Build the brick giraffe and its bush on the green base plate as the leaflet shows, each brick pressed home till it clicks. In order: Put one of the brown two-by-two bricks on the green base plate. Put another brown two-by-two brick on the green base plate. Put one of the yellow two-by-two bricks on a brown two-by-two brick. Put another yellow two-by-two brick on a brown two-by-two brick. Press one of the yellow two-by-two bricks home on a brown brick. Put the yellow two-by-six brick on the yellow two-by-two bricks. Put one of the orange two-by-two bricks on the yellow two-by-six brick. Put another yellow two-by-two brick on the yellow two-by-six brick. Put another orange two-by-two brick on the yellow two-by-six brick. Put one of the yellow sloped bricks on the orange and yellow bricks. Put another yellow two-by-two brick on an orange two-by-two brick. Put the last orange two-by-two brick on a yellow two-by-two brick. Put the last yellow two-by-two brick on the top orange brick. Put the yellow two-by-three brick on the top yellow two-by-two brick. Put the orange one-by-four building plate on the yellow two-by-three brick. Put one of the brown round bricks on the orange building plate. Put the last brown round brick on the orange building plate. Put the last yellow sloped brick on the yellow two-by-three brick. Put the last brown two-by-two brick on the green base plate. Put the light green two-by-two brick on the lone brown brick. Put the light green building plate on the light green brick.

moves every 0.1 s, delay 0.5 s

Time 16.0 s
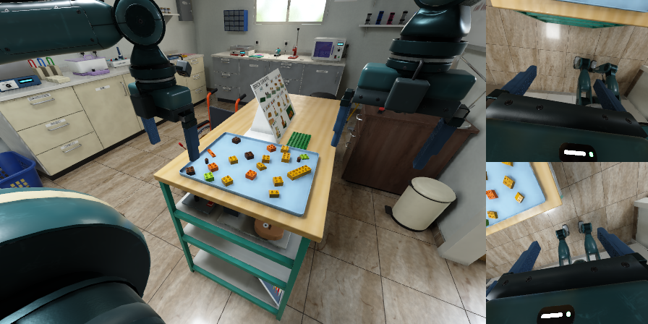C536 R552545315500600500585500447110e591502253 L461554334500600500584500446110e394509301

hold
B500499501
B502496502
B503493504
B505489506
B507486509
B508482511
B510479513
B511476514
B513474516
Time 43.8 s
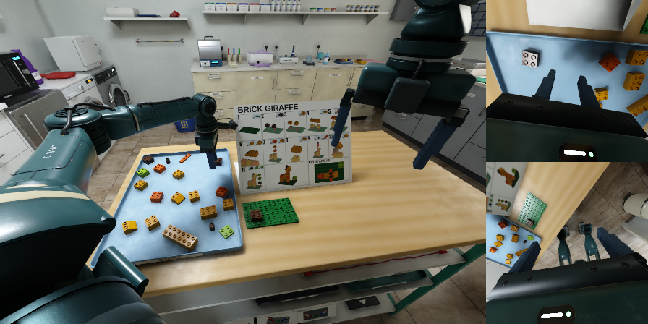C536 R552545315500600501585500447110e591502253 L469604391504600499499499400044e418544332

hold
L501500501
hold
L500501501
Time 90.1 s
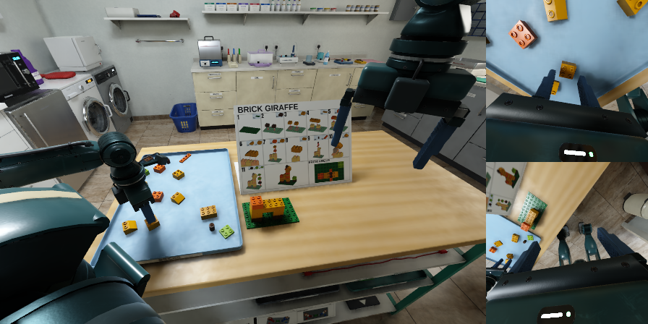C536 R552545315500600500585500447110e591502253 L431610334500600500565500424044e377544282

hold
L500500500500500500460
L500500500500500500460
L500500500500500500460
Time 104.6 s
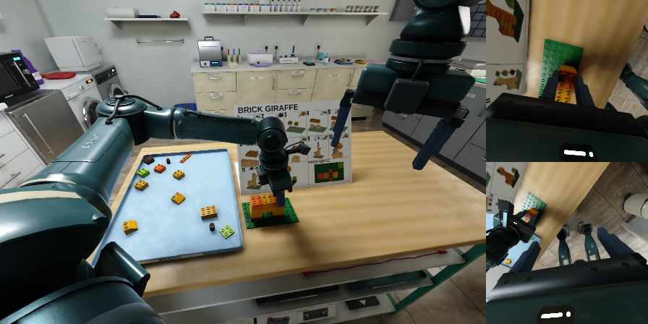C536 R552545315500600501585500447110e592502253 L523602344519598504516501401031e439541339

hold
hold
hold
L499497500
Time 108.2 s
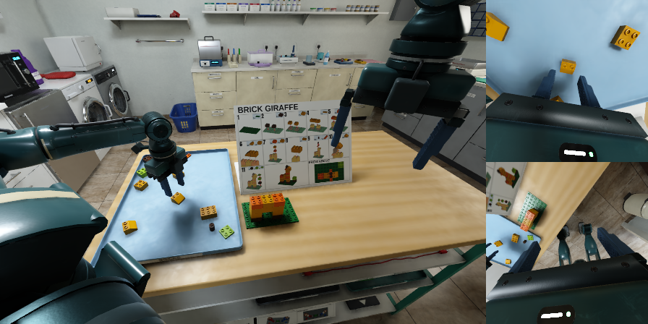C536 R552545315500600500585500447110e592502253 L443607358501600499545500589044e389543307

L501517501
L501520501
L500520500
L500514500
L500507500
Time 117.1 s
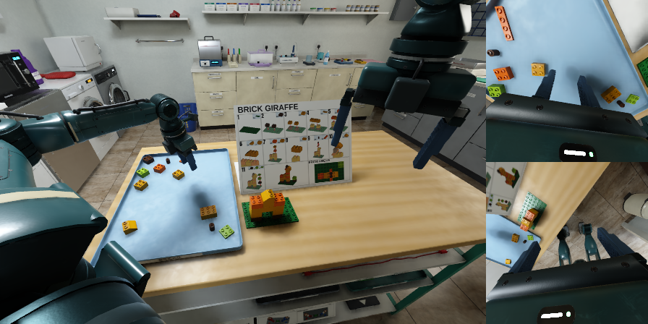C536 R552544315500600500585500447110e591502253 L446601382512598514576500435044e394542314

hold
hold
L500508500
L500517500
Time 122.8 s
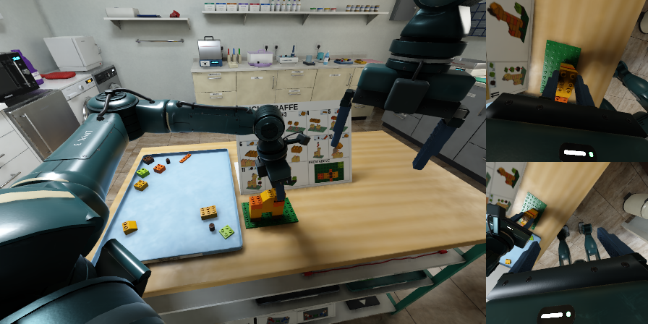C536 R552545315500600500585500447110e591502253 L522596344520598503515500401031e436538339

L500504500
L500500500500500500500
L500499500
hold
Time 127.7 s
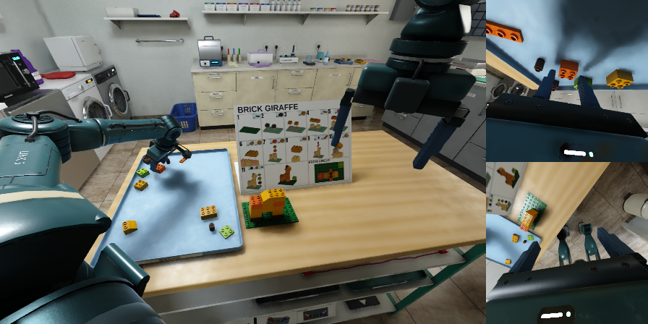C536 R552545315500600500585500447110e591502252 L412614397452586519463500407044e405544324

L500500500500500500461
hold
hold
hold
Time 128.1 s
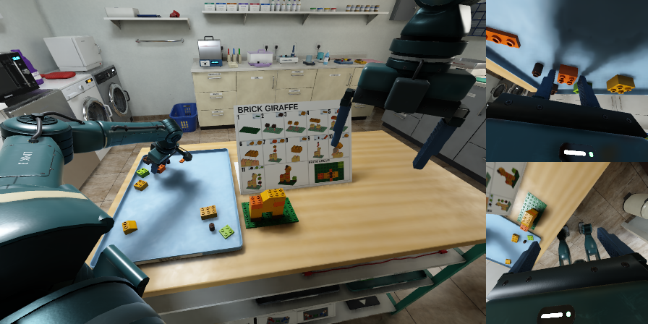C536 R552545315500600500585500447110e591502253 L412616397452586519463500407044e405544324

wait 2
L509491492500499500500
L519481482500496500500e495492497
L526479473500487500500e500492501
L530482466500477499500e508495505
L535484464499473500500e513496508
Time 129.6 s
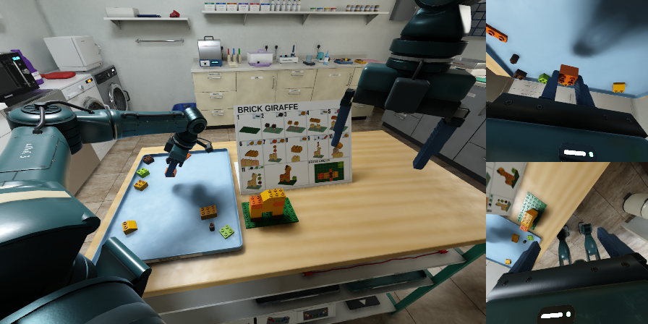C536 R552545315500600500585500447110e591502253 L435603375449586494511500401031e410540328

L549489477500472500500e523488508
L550489479500472499500e521495507
L551490481499472499500e521496506
L552490484500472499500
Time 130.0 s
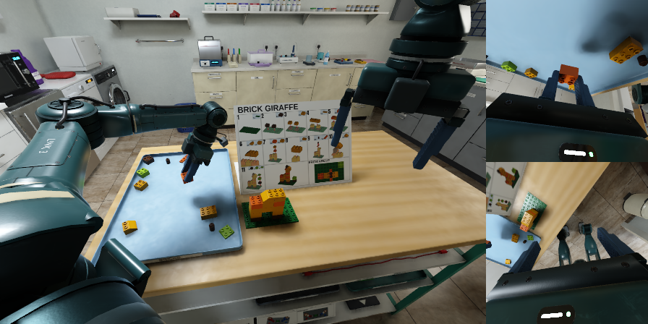C536 R552545315500600500585500447110e591502252 L456597361457586472555500416031e421538334

L553490486500472499500
L553491488500472499500
L554492491500472499500
L552494494500473499500
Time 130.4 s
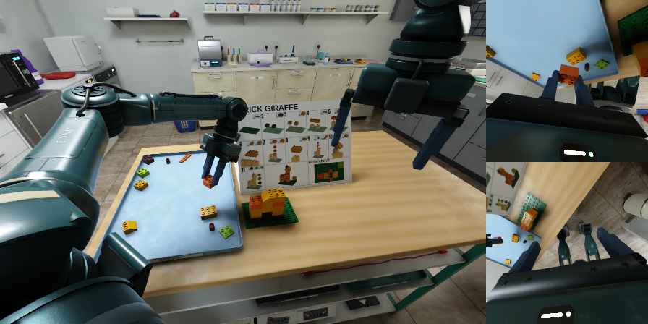C536 R552545315500600500585500447110e591502253 L475593352469586459581501441031e429535336

L548496497500476499500
L538500500500484500500
L526503501500492500500
L513505501
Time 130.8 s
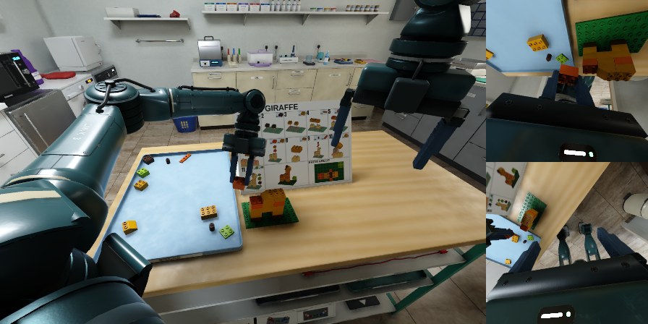C536 R552545315500600500585500447110e591502253 L498589346489586450598500479031e438534339

L504505501500499499500
hold
hold
hold
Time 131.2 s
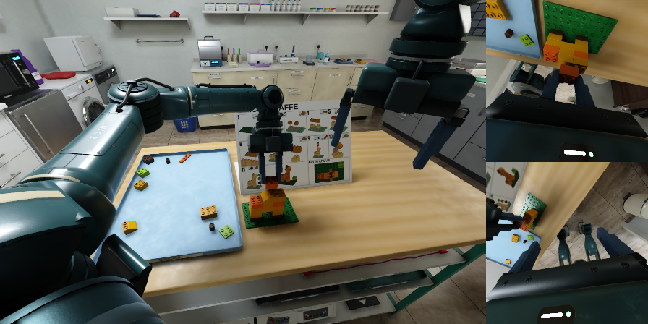C536 R552545315500600500585500447110e591502253 L519587345507586449599501514031e450534340

L502500495
L503501491499501500500
L503501492
L501502496
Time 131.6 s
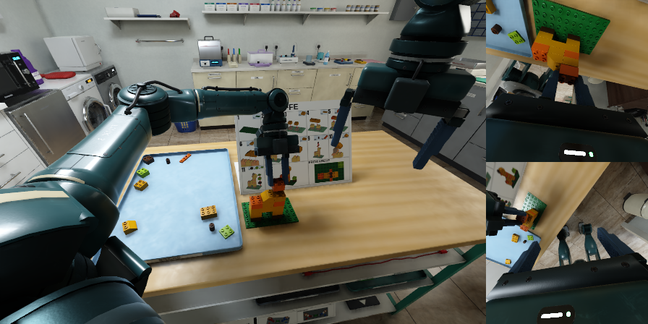C536 R552545315500600500585500447110e591502253 L521588345508586449599500516031e450535340

L500502499
L500502500
L500503500
L500504500
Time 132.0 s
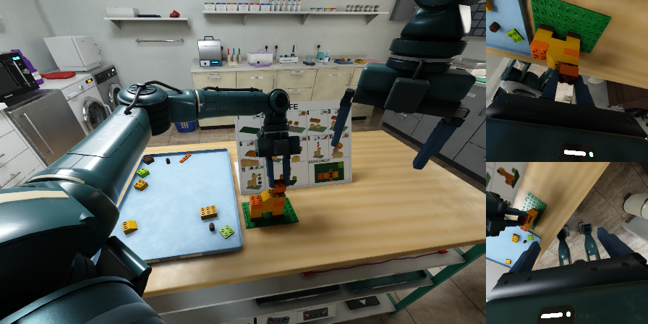C536 R552545315500600500585500447110e591502253 L522589343508585449599500515031e450535340

L500508499501500500500
L500511498
L500511498
L500508499
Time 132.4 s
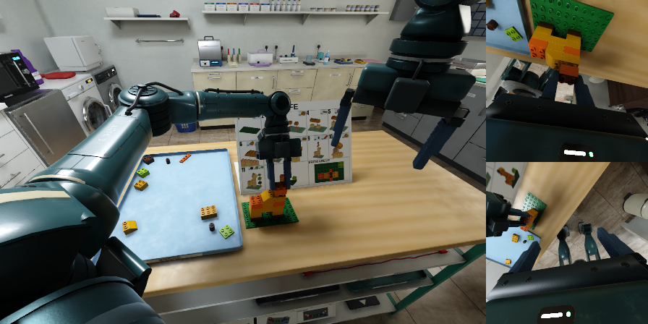C536 R552545315500600500585500447110e591502253 L522589342508585448599500515031e450536340

L500504500
L500501501
L500500501500500500500
hold
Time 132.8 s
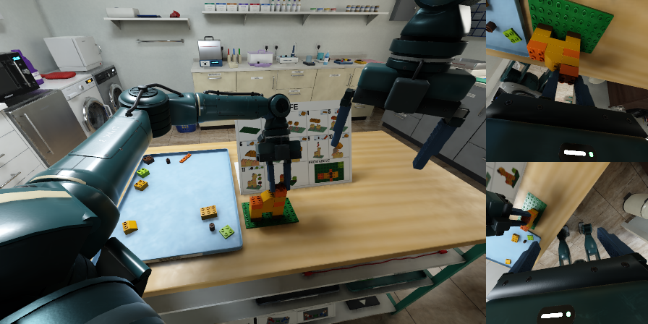C536 R552545315500600501585500447110e592502253 L523591342508586449599499515031e450537341

hold
L500500500500500500513
hold
hold
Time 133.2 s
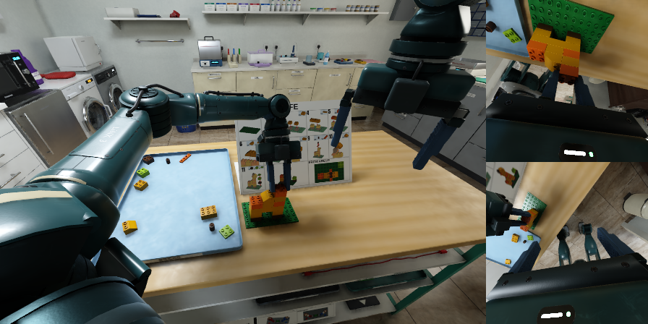C536 R552545315500600500585500447110e591502253 L523591342508585449599500515031e450537340

hold
L499497501
L496486509501501500500
L490475519502501500500e499485499
L476474524506503501500
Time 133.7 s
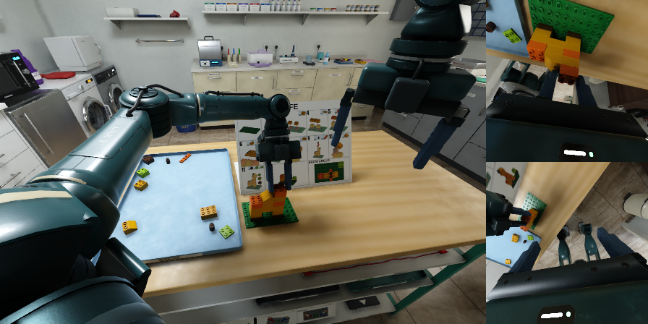C536 R552545315500600500585500447110e591502252 L522591342508585449599500515044e450537340

L462480524510506502500
L453489521512507502500
L449497518512507501500
L447503516512507500500e456496489
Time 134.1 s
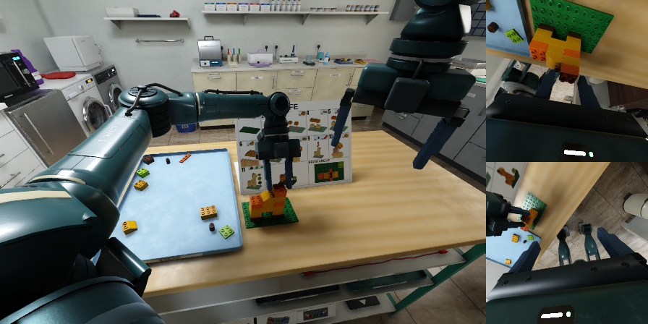C536 R552545315500600500585500447110e591502252 L522589344508586449599500514044e450536340

L447506514512507500500
L447507512512506500500
L447509512512506500500
L448510511512507500500
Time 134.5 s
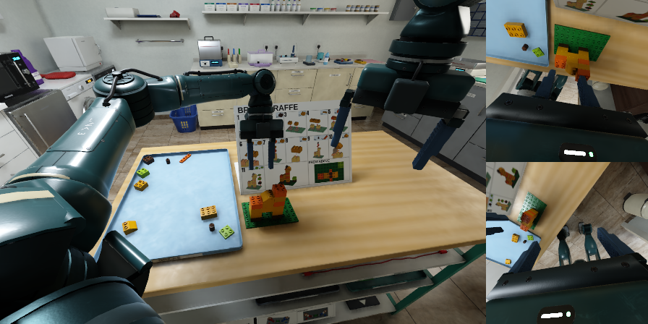C536 R552545315500600500585500447110e591502253 L507580353503592460600500507044e440530339

L448511510512507500500
L449511510511507499500
L449512510511507499500
L449513509512506499500
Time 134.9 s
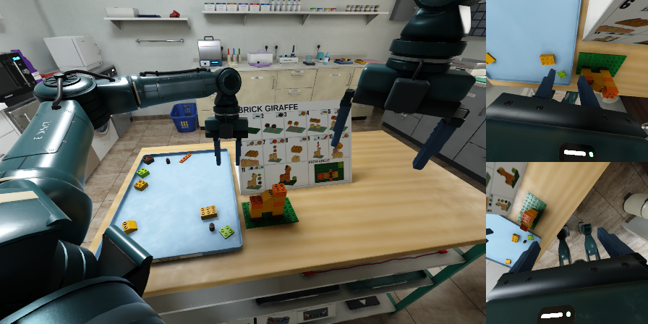C536 R552545315500600500585500447110e591502253 L484582359500597477600499497044e420530332

L449514509512506498500
L450514509512507498500
L449514508512507498500e475518458
L450515508511506498500e478519458
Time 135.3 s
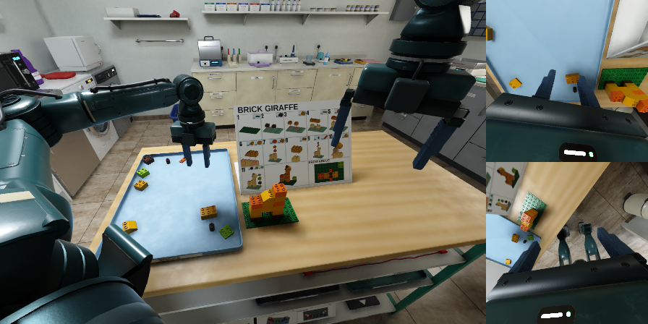C536 R552545315500600500585500447110e591502253 L461587364500600495599499487044e402536321

L451516508511506497500e483518460
L452516508511506497500e487515463
L456516507510506497500e491512469
L466516506507504498500e495508480
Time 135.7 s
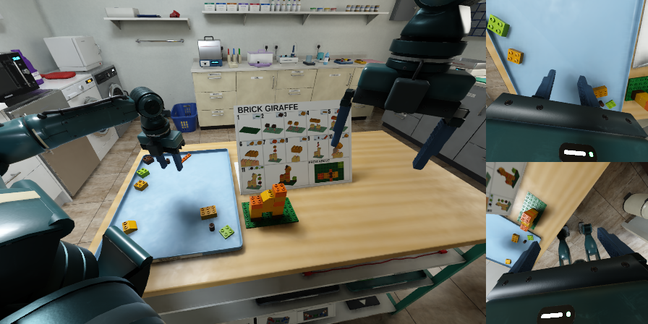C536 R552545315500600500585500447110e591502253 L438593368503599513597500477044e387543305

L478514505504502499500e498505490
L488509503
hold
hold
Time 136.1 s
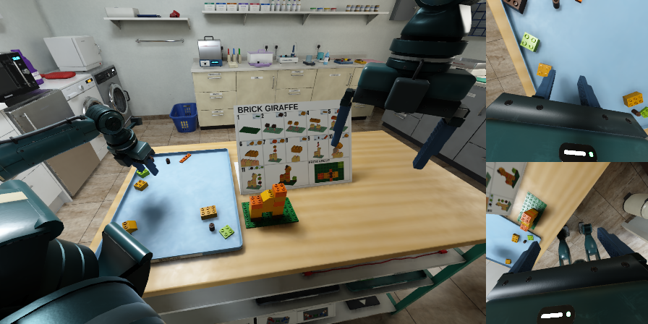C536 R552545315500600501585500447110e591502253 L414601371511595531594500467044e379552284

hold
L501510500500501500500
L501520500
L501522500
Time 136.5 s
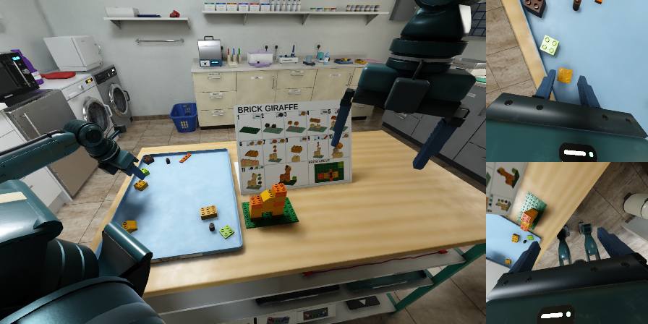C536 R552545315500600500585500447110e591502252 L406606373513593535593500464044e378553282

L501520500
L500514500
L500507500
L500502500
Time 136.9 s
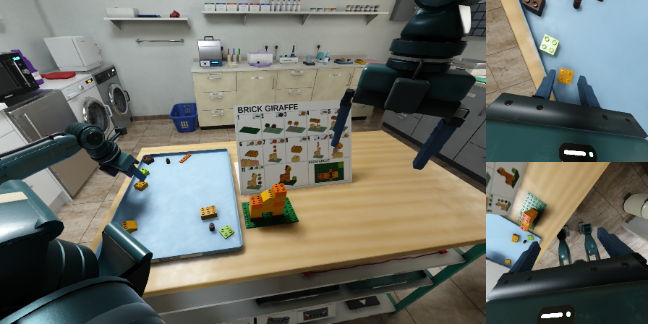C536 R552545315500600500585500447110e591502253 L406609373514593535593500464044e378553282

hold
L500500500500500500460
L500500500500500500460
L500500500500500500462
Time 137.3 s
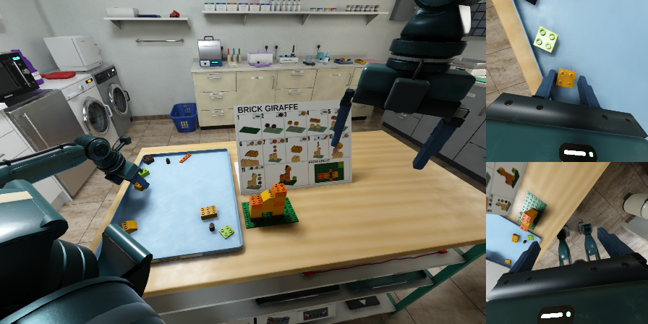C536 R552545315500600500585500447110e591502252 L406617373513593535593500464044e378553283

hold
hold
hold
L509488497500501500500
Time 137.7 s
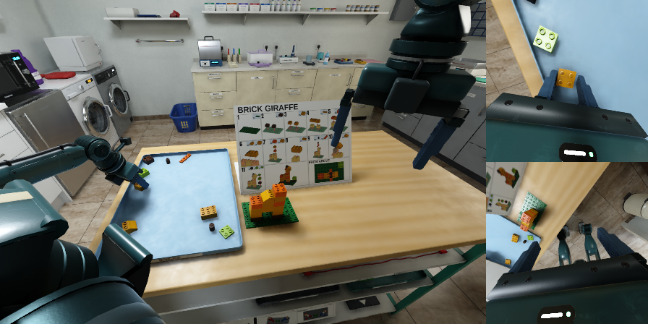C536 R552545315500600500585500447110e591502253 L406617373513593535593500464034e378553283

L520476495500502500500e500502499
L532474492500506500500e501502502
L542477489500511500500e501498505
L548481487499514500500e502495510
L549483487499514500500e503496513
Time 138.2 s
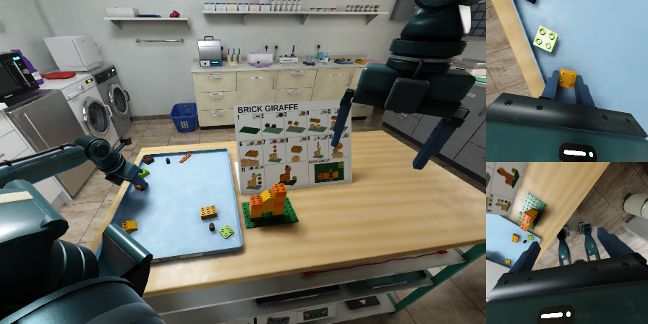C536 R552545315500600500585500447110e591502252 L408615373514593535593500463031e378553283

L549484488500514499500e504495515
L550485487500514499500e506493519
L550486487500513500500e508491523
L550487487500513500500e510491525
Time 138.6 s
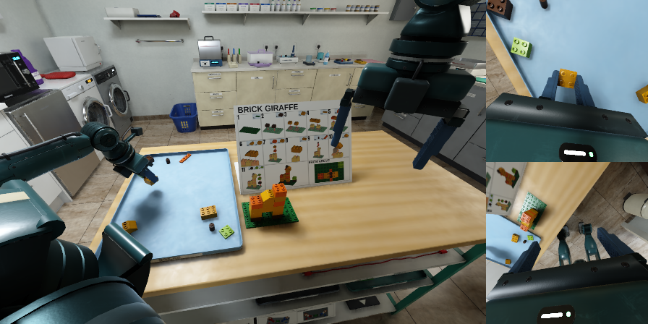C536 R552545315500600500585500447110e591502253 L422606369517593533588501453031e379552283

L550487486499514500500
L550487486499514499500
L550487486500514499500
L550488487500513500500
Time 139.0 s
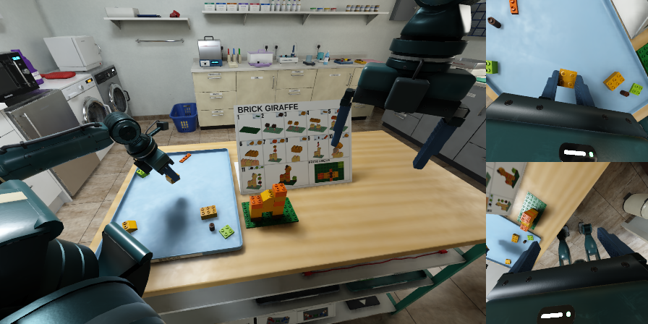C536 R552544315500600500585500447110e591502253 L444598364524593529576500435031e381550291

L550488486500513500500
L550488486500514499500
L549489487500514499500e530481529
L549490487499513500500e535479529
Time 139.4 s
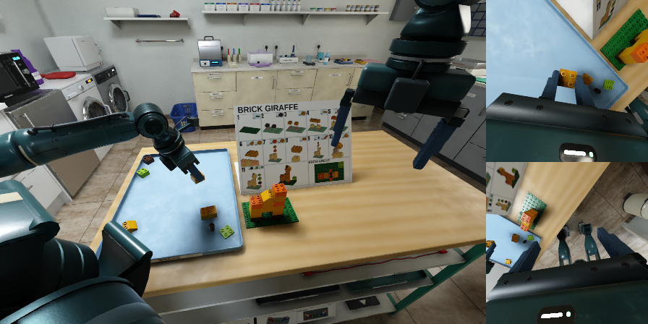C536 R552545315500600500585500447110e591502253 L466593358529593523562500421031e386545303

L550489487500513500500e538480527
L550490487500513499500
L548491487500513499500
L545494488500512500500
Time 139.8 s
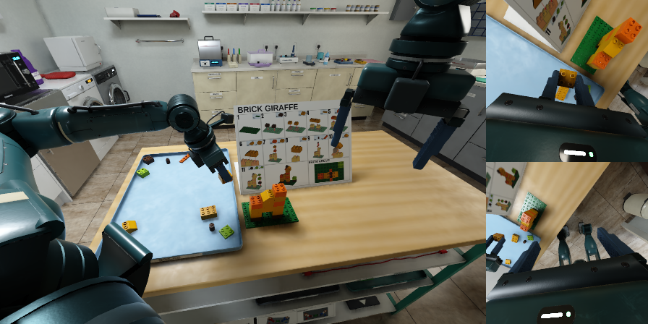C536 R552545315500600500585500447110e591502253 L488587352533593517544500410031e397538317

L536498490500508500500
L526502494500504499500
L513504497
L503504499
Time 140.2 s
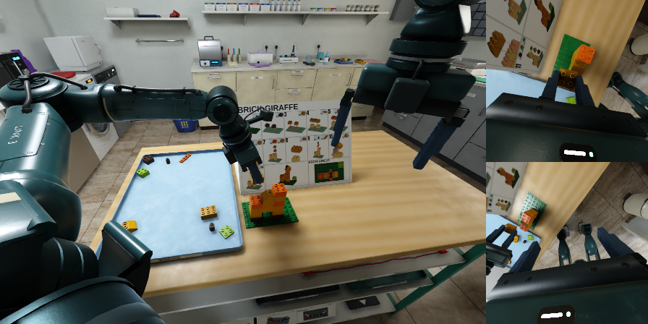C536 R552545315500600500585500447110e591502253 L512582346536593509523500403031e418528331

L500502500500500500500
hold
hold
hold
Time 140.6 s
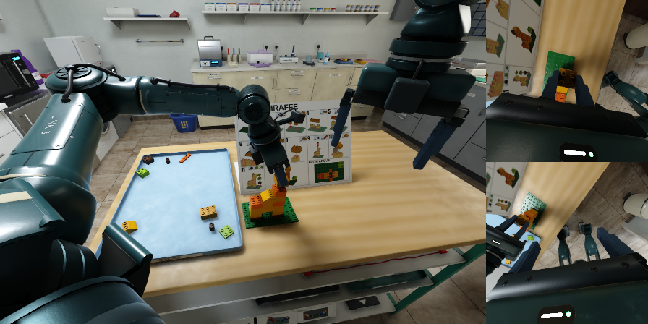C536 R552545315500600500585500447110e591502253 L524583343537593506515500401031e428527335

L497502501e499498499
L495503502501500500500e496498498
L496504502
L499505501
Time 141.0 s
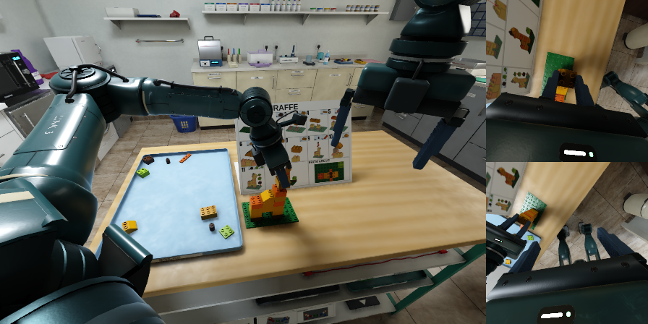C536 R552545315500600500585500447110e591502253 L524583343537593506515500401031e429527335

L500505500
L500505499
L501508500
L501513500500500501500
L501512500
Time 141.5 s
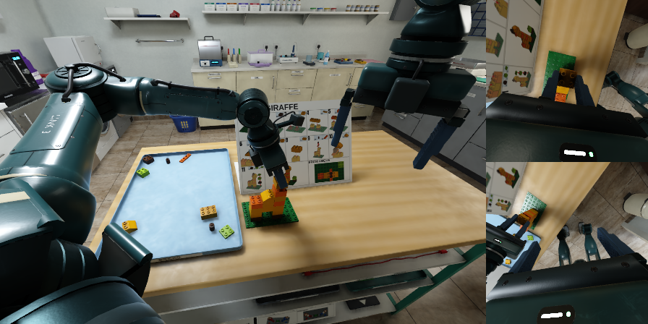C536 R552545315500600500585500447110e591502253 L523584344537593507515501401031e428527335

hold
L499505500
L499501500
L499500500
